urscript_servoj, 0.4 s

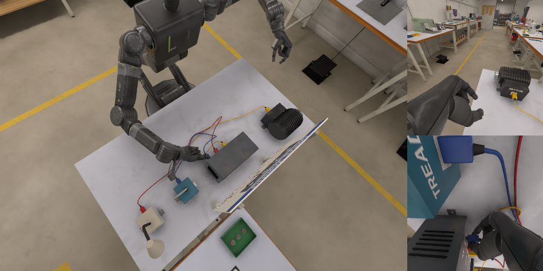R joints 52 42 -25 80 86 -76 145, 634 -241 52, 59 80 -12, -23 3 -97, 1, tips 13 36 123, 16 59 125, 7 45 63, -10 43 56, -22 41 51. L joints 89 95 -68 124 74 -52 82, 482 366 191, 33 -52 -79, -84 -54 0, 12, tips 15 -28 125, 15 -66 125, 6 -43 74, -10 -40 66, -21 -39 59. Torso joints 172. Base. Camera 752 -457 928, -23 29 -93, 64 77 9
servoj([0.9046, 0.7281, -0.4366, 1.3917, 1.5026, -1.3239, 2.5294]) # right
rq_move(254) # right
set_thumb([0.013, 0.036, 0.123]) # right
set_index([0.016, 0.059, 0.125]) # right
set_middle([0.007, 0.045, 0.063]) # right
set_ring([-0.010, 0.043, 0.056]) # right
set_little([-0.022, 0.041, 0.051]) # right
servoj([1.5568, 1.6559, -1.1942, 2.1643, 1.2868, -0.9041, 1.4361]) # left
rq_move(224) # left
set_thumb([0.015, -0.028, 0.125]) # left
set_index([0.015, -0.066, 0.125]) # left
set_middle([0.006, -0.043, 0.074]) # left
set_ring([-0.010, -0.040, 0.066]) # left
set_little([-0.021, -0.039, 0.059]) # left
set_torso([0.172])
set_base([0.000, 0.000, 0.0000])

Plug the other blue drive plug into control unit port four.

servoj([0.9330, 0.7090, -0.4385, 1.3444, 1.5148, -1.3373, 2.5136]) # right
rq_move(255) # right
set_thumb([0.022, 0.067, 0.108]) # right
set_index([0.023, 0.025, 0.107]) # right
set_middle([0.007, 0.044, 0.064]) # right
set_little([-0.021, 0.041, 0.052]) # right
servoj([1.5563, 1.6544, -1.1947, 2.1625, 1.2866, -0.9040, 1.4358]) # left
rq_move(223) # left
set_ring([-0.010, -0.040, 0.065]) # left
set_base([0.000, 0.000, 0.0001])
